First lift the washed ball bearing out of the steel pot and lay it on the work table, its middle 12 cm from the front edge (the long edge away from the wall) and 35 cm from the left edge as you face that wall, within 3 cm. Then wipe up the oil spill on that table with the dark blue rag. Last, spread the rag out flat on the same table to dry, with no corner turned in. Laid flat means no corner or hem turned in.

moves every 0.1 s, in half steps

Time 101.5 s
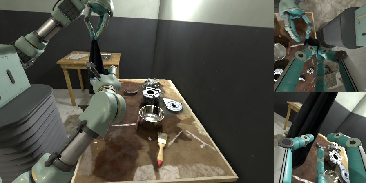C531 R473555370479507597598500521035t500474647i523513646m478513646e439582269 L460517381476588460418459460000t500502645i506493650m493497649e417494436

hold
hold
hold
hold
hold
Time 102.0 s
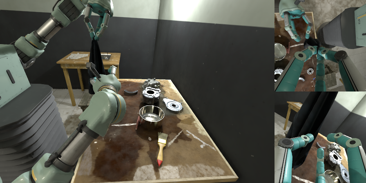C531 R473555370479507598598500521035t500474647i523513646m478513646e439582269 L460517381476588460418459460000t500502645i506493650m493497649e417494436

hold
hold
hold
hold
hold
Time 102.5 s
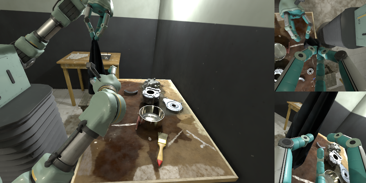C531 R473555370479507598598500521035t500474647i523513646m478513646e439582269 L460517381476588460418459460000t500502645i506493650m493497649e417494436

hold
hold
hold
hold
hold
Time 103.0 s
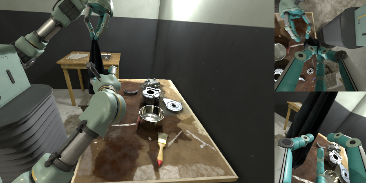C531 R473555370479507598598500521035t500474647i523513646m478513646e439582269 L460517381476588460418459460000t500502645i506493650m493497649e417494436

hold
hold
hold
hold
hold
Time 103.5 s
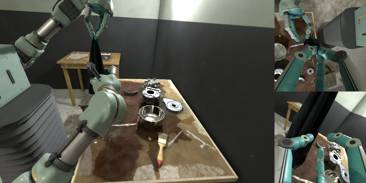C531 R473555370479507598598500521035t500474647i523513646m478513646e439582269 L460517381476588460418459460000t500502645i506493650m493497649e417494436

hold
hold
hold
R496494504
R494490511
